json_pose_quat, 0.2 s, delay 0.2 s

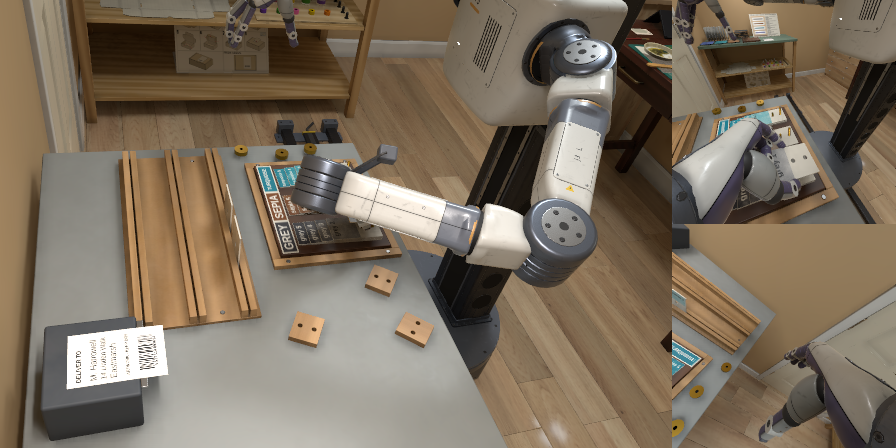R 520 -115 192, 0 0 -100, 100 0 0, 96, tips 15 -12 123, 21 106 124, 4 106 125, -13 107 122, -28 104 102. L 417 235 61, -56 0 -83, 2 100 -1, 33, tips 15 -14 124, 15 -80 125, 6 -45 66, -10 -42 59, -21 -41 53. Camera 799 936 731, -33 -67 -67, -94 29 17
{"right": {"position": [0.520, -0.115, 0.192], "rotation": [0.000, 0.707, 0.707, 0.000], "gripper": 0.096, "thumb": [0.015, -0.012, 0.123], "index": [0.021, 0.106, 0.124], "middle": [0.004, 0.106, 0.125], "ring": [-0.013, 0.107, 0.122], "little": [-0.028, 0.104, 0.102]}, "left": {"position": [0.417, 0.235, 0.061], "rotation": [0.296, -0.011, -0.955, 0.001], "gripper": 0.033, "thumb": [0.015, -0.014, 0.124], "index": [0.015, -0.080, 0.125], "middle": [0.006, -0.045, 0.066], "ring": [-0.010, -0.042, 0.059], "little": [-0.021, -0.041, 0.053]}}

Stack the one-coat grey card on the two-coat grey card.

{"left": {"position": [0.417, 0.236, 0.051], "rotation": [0.301, -0.016, -0.953, -0.004], "gripper": 0.018, "thumb": [0.014, -0.020, 0.123], "index": [0.015, -0.073, 0.125], "ring": [-0.010, -0.042, 0.058]}}
